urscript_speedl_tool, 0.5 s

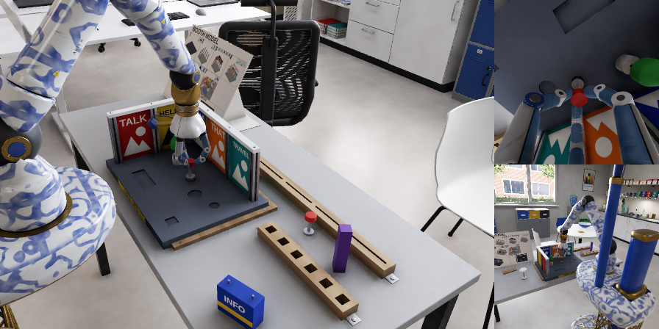R -144 647 1029, -1 100 2, 45 -1 89, 22, tips 0 -16 146, 19 11 146, -16 10 146. Base. Camera 735, 1 54 84, 100 -2 0

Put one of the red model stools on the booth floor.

speedl(in_tool([-0.001, -0.001, 0.022, 0.00, 0.00, 0.00]), a=5)
rq_move(243)
set_thumb([0.000, 0.000, 0.000])
set_index([0.000, 0.000, 0.000])
set_middle([0.000, 0.000, 0.000])
set_base([0.000, 0.000, 0.000])
